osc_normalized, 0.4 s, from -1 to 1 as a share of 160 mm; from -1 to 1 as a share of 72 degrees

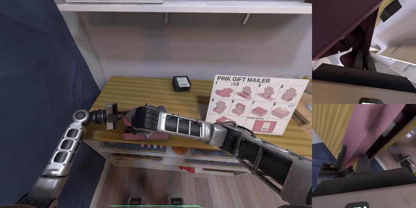R 364 83 932, 43 27 -86, -52 -71 -48, 0. L 421 110 933, 28 -92 -27, 63 -3 78, 9. Base. Head 0 48. Camera 119 0 1345, 67 0 -74, 0 -100 0

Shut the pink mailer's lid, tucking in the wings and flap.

[-0.018, -0.003, -0.033, 0.000, 0.000, 0.000, 1.00, -0.021, -0.003, -0.037, 0.000, -0.055, 0.000, 1.00, 0.000, 0.000, 0.000, 0.000, 0.000]
